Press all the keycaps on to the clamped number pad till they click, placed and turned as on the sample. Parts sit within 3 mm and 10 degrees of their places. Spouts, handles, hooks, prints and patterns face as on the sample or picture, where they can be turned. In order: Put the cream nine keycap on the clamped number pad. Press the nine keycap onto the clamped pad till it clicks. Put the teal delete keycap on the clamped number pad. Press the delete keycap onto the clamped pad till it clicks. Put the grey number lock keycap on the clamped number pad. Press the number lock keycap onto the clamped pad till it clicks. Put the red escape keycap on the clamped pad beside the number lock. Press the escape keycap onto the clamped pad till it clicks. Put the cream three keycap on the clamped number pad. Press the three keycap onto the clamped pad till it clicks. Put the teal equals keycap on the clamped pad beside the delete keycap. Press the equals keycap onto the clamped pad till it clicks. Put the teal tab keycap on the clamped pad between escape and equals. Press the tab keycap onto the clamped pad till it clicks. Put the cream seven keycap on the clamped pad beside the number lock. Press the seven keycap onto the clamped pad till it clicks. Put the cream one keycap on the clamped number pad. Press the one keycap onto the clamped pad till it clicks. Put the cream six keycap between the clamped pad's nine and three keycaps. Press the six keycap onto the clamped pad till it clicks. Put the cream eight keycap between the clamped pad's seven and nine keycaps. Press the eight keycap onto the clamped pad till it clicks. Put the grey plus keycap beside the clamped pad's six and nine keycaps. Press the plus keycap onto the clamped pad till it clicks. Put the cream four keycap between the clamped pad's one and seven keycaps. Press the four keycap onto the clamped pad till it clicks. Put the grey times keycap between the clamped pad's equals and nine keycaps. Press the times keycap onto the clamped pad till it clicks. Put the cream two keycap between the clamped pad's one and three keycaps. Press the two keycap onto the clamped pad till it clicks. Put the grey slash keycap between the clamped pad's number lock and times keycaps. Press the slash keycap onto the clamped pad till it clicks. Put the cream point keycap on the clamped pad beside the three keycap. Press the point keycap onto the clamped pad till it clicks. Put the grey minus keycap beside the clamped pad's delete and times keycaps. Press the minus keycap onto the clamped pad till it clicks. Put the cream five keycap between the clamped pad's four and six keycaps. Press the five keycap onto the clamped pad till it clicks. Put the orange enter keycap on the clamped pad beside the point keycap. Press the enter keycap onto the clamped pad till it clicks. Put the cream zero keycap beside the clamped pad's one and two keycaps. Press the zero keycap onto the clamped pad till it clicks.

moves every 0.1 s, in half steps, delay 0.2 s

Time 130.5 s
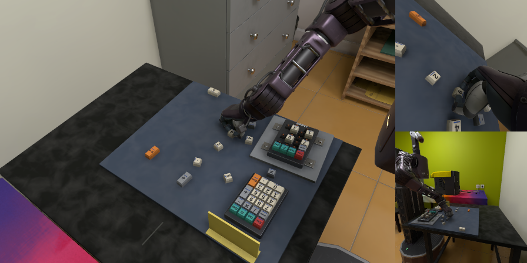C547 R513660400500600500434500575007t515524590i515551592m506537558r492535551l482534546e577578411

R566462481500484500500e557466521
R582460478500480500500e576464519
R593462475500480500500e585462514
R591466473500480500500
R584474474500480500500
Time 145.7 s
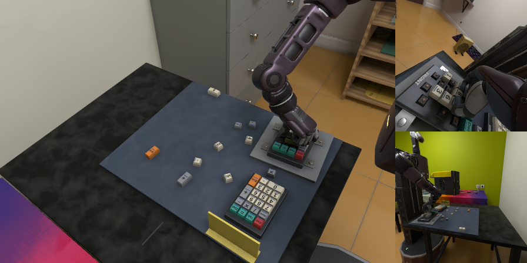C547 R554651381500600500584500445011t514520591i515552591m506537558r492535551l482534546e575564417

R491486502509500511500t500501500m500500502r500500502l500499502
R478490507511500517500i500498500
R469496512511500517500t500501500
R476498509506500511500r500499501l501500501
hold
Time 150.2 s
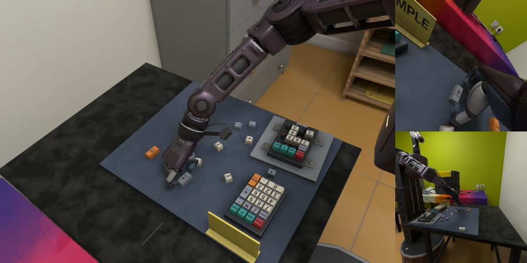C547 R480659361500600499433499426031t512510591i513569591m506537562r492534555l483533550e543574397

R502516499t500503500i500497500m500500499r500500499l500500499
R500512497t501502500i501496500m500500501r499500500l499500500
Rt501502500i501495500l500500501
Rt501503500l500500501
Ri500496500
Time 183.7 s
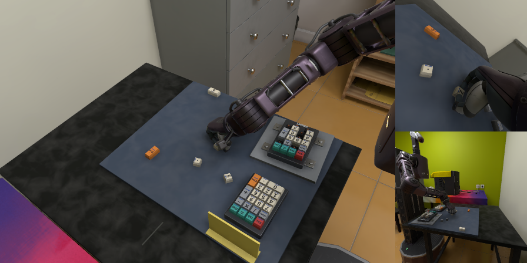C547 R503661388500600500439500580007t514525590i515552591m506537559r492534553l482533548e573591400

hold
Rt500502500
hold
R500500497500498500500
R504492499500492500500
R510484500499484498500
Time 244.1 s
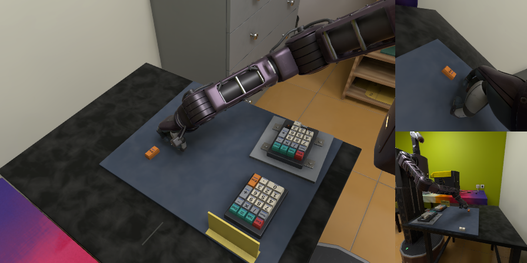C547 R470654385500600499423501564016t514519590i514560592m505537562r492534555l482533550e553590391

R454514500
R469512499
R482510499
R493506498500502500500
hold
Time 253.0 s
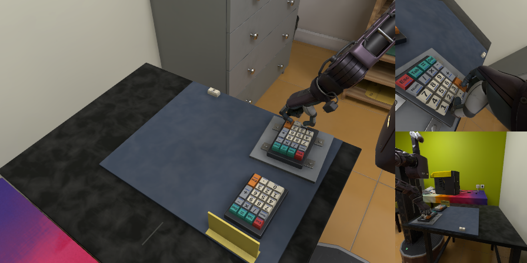C547 R557650395512599492417514554016t514520591i514559592m505536562r492534555l483533550e620562411

R500530497i499502502
R502528496
Ri498506506
Ri498507507
Ri498508508
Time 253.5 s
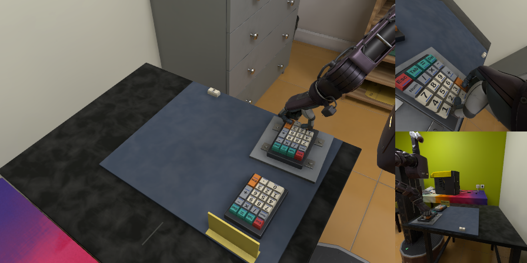C547 R556652396510599493417512554014t514519590i515555586m505536562r492534555l483533550e619564411

R506520495t499493500i497516508
R505500496t497488501i495523508
R503482498t497488500i495526507
R495476504502500503500t499495500i496525504
R489480509510500513500i498517500
R477486519511502514500t501501500i500497499
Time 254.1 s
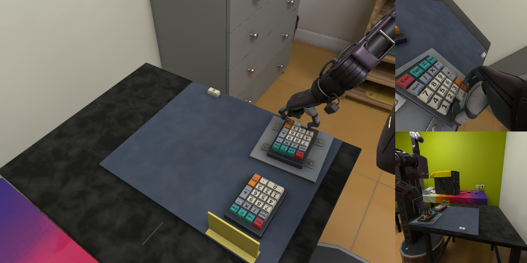C547 R557649395511599493417513554034t512508591i512574594m505536562r492534555l483533550e620563411

R465492530508502514500t501501500i502488498
R448500547505502509500i502487498e476508509
R436506558502502503500
R424510568500504500500
R417512576500504500500i500499500
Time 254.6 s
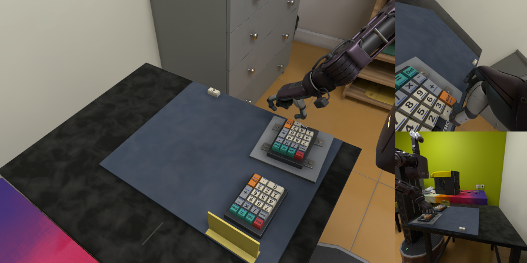C547 R548647404500600500417500555032t513509591i513571592m505536562r492534555l483533550e619563412

R414514578500504500500
R414514578503504500500
R414514578503504500500e422520508
R417512576501504502500
R424512571
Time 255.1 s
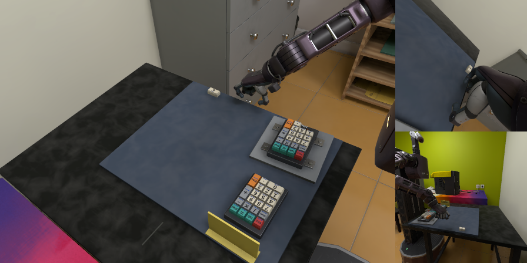C547 R526651424500600500419500558031t513509591i513569591m505536562r492534555l483533550e604570414

R433514564502504499500
R441514554
R452516546
R460516537501502502500
R470514529
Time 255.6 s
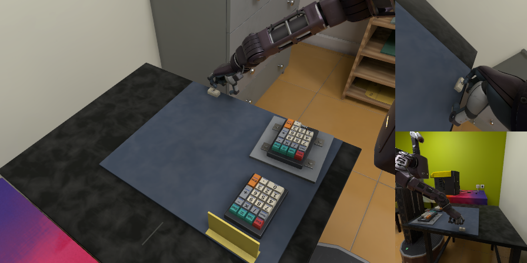C547 R508655441501600499420501560031t513509591i513569591m505536562r492534555l483533550e583573414

R481512518
R487508513
hold
hold
R502500499
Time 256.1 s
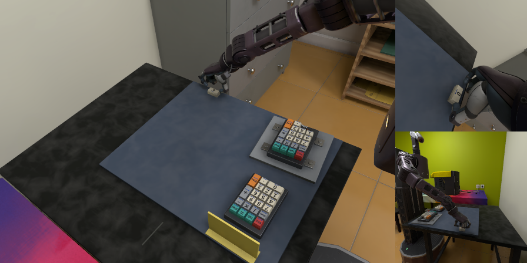C547 R502659447500600499420500561031t513509591i513569591m505536562r492534555l483533550e570576411

hold
hold
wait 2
R502498496
hold
hold
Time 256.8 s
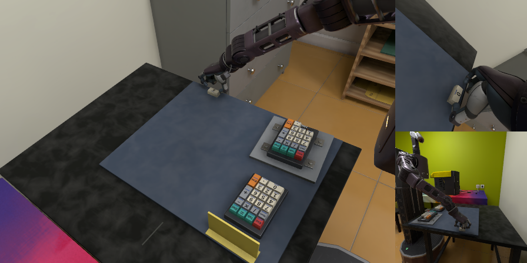C547 R502659448500600499421500561031t513509591i513569591m505536562r492534555l483533550e570576410

hold
R502506496t501509499i501489500
R502512496500498500500t500503500i500498500
Rt500503499i500497499m500500498r500500498l500500498
Rt500502500i500495500m500500501r499500500l499500500
Ri501495500m500500501l500500501
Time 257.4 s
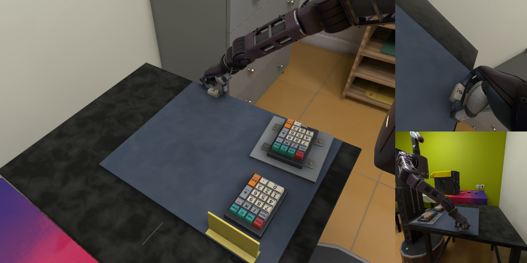C547 R502661447500600499420501560024t513514591i513564592m505536562r492534555l483533550e569577410

Rt501503500i501495500r500500501l500500501
Rt500499500i500499500
Rt500501499i500498499m500500498r500500499l500500499
Rm500500497r500500498l500500498
Rt500503499i500498499r500500497
Rm500500497l501500498
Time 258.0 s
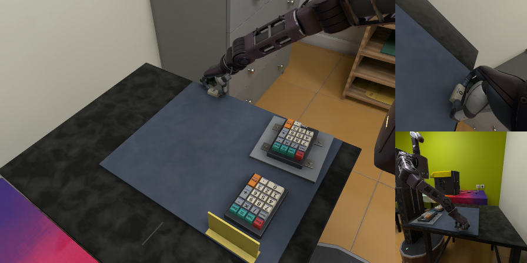C547 R502661447500600499420500560021t513515590i514560591m505537562r492534555l482533550e569577410

R500500497t500502500r500500498l501501498
Rr500501498
R500498497502498499500m500500499l500501499
R503490495500492497500
R510480490498484497500e511472517
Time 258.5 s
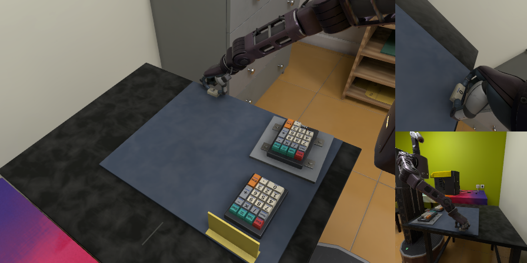C547 R502661447500600499420500560020t513516591i514561591m505537558r492534551l482534547e569577410

R519474482494472489500
R528474475491458482500
R537476460491440479500
R545478451493426482500
R556482445498416491500
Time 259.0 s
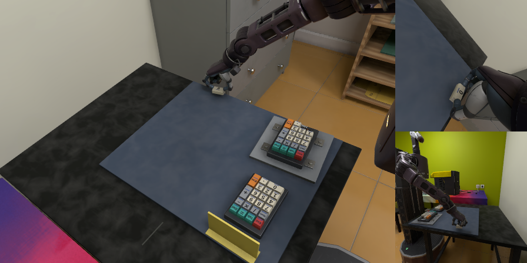C547 R507656443510599496408511538020t513516591i514561591m505537558r492535551l482534546e571570414

R561484441499410498500
R564484442498406504500
R565484441497404505500
R564484442495406507500e538496503
R562484443494406505500e530490502
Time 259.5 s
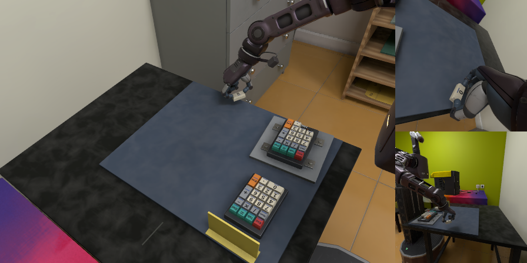C547 R522652430514599506409515462020t513516591i514561591m505537558r492535551l482534546e585569416

R565486443492406506500e522494503
R565488443491408505500e514498502
R565486443490406503500e508496501
R563486445490406500500e504494502
R562488446492406499500e500494503
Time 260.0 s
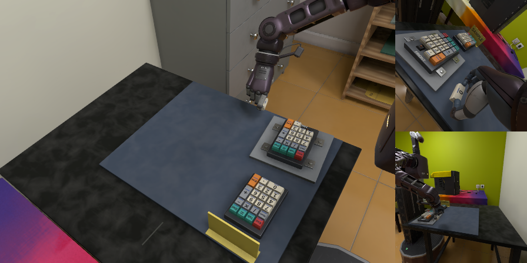C547 R538648415502600507468507406020t513516591i514561591m505537558r492535551l482534546e594567417

R562488446493406498500e492484506
R559492448495412497500e485472510
R555496451498418497500e473468511
R548500457500428497500e472472510
R543500464500438497500e475478507
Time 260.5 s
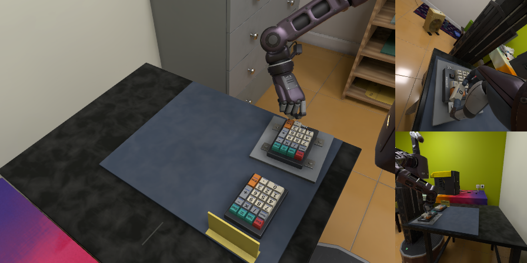C547 R554646401499600500548501412020t513516591i514561591m505537558r492535551l482534546e593563418

R533504471500450497500e480490503
R525508477500462500500e487500500
R518510483500474500500
R511508488499484498500
R505504493499492498500
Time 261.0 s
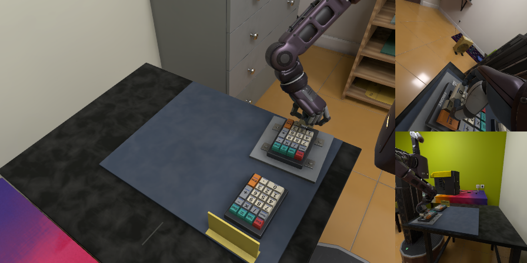C547 R563647393499600500583501444020t513516591i514561591m505537558r492535551l482534546e588558420

hold
hold
hold
hold
hold
R499500498
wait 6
R497508500
R496516501t499501499i500497500
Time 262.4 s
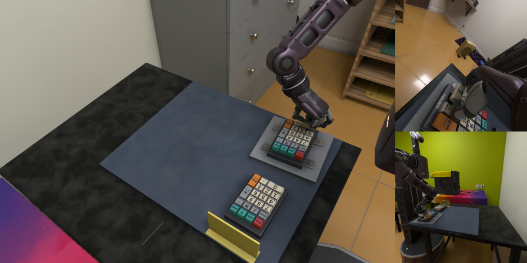C547 R564648393500600499585500448020t513516591i514561591m505537558r492535551l482534546e587559419

R497518500
R499512498503498500500
R500506497m500500501r500500501
R500502497500500500500t500500499
hold
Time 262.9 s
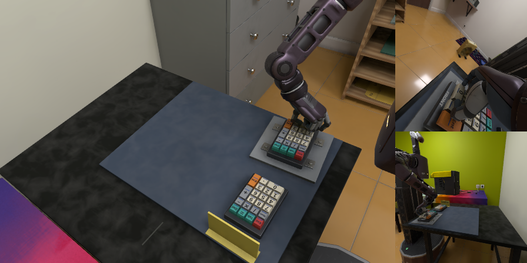C547 R564651393500600500586500449020t513516591i514561592m505537558r492535551l482534546e585561419

Rl500499501
Rt500501500i500498499
Ri500499500l501500500
R500500500t500499500i500501500l500501499
Rt498497500i500504500
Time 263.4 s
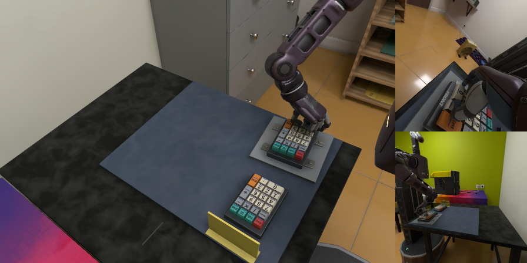C547 R564651393500600500586500449021t513515590i514561592m505537558r492535552l482533547e585561419

Rt498496500
R499494498
R499488498501500502500
R496486501504500505500t501500500i499502500m500500501r500500501l500500501
R490486503506500511500t502501500m500500502r500500502l501499502
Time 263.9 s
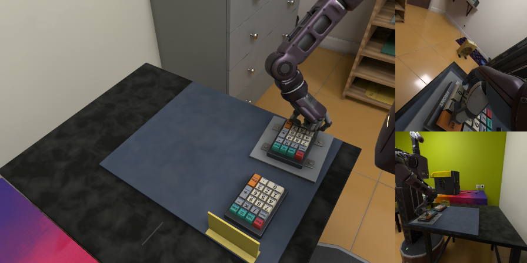C547 R564651393500600500586500448026t511512590i514565592m505537558r492535552l482534546e585561419

R473490508510500515500m500500503r500499502
R463494514512500518500r500500502l501499502
R473496511507500512500m500500502
R488498504r500500501l500500502
Rl500500501
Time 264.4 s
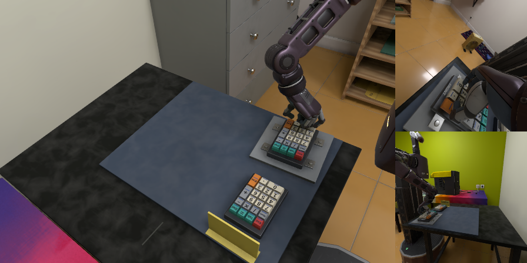C547 R558648396488599507585514449026t513513590i513566592m505537561r492534554l482533549e587559419

hold
hold
R497504500
R496510501
R497516500
R500520500
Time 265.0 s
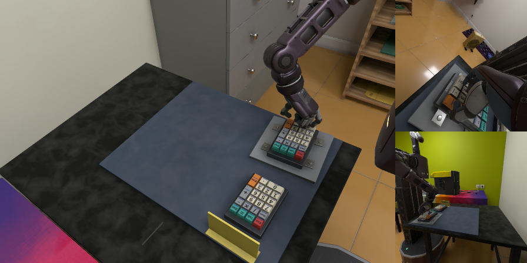C547 R557649396487599507585514449026t513513590i513566592m505536562r492534555l482533550e587559419

R500524500
R498530501
R498528501
Ri499504505
Ri498505507
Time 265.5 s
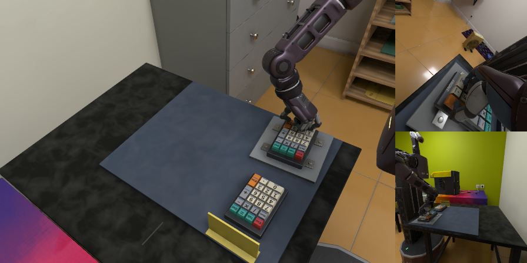C547 R557652396489599507585513449024t513513590i514563587m505536562r492534555l482533550e585561419

Ri498507508
R495518507t500496501i498514510
R495500507t499486509i498519515
R495480504t500489508i499518514e507482505
R496478498498500497500t500493505i500515510
R495484491493500488500t500499501i500516504
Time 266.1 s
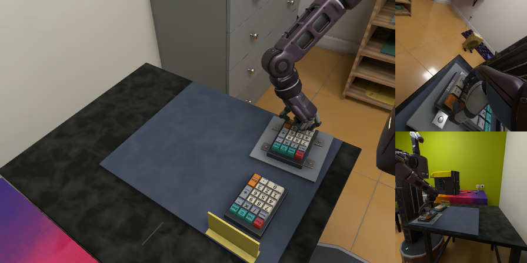C547 R557651396490599506585512449030t513509593i514565591m505536562r492534555l482533550e585560419

R492476483490500485500i500511500e472492500
R486462476493500488500i500499499e466476502
R480452462497500492500i499495498e461464503
R477450455i499494498e466466502
R477454452e472476500
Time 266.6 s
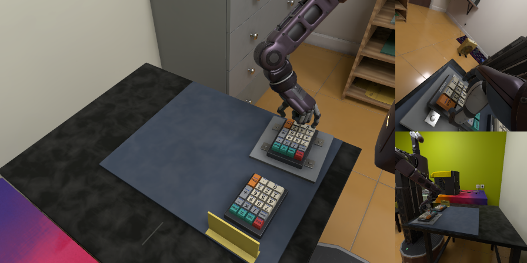C547 R555644393498600501586502448045t513502599i513582601m505536562r492534555l482533550e580556420

R478462453
R480470459
R484478467
R490486477
R493492485
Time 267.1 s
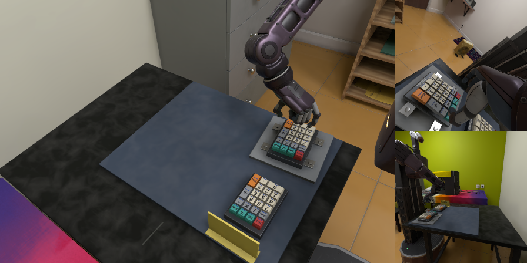C547 R549633382500600501586501448042t513502599i512576599m505536562r492534555l482533550e572550420

hold
R499500496
R500500497
hold
hold
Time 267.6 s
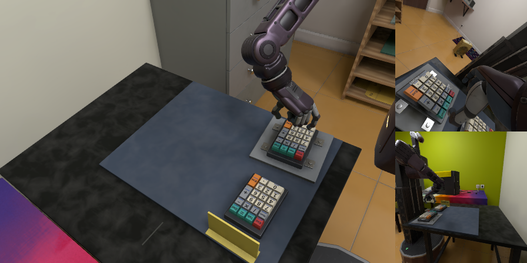C547 R548631379500600500586501448042t513502599i512576599m505536562r492534555l482533550e570550419

hold
hold
hold
hold
hold
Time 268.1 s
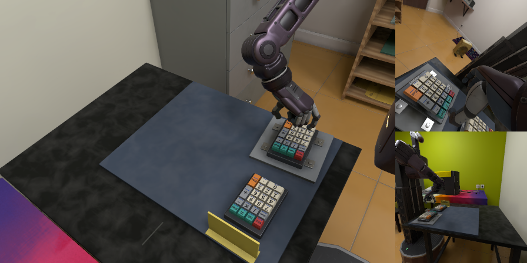C547 R548631379500600500586501448042t513502599i512576599m505536562r492534555l482533550e570550419

hold
hold
hold
hold
hold
